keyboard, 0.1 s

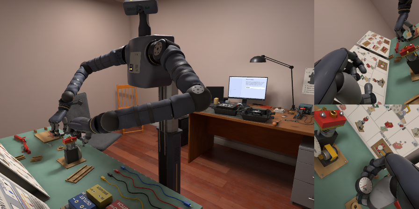R -567 417 1060, 0 100 0, -32 0 -95, 32, tips 15 22 124, 24 68 125, 6 70 126, -10 43 56, -22 41 51. L -331 310 735, -51 82 25, 74 57 -36, 11, tips 18 -28 106, 18 -66 108, 7 -43 75, -10 -40 66, -21 -39 60. Base. Camera 1383, 0 23 97, 100 2 0

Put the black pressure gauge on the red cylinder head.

R> d6 r7 s6 q6 x15 L> x1
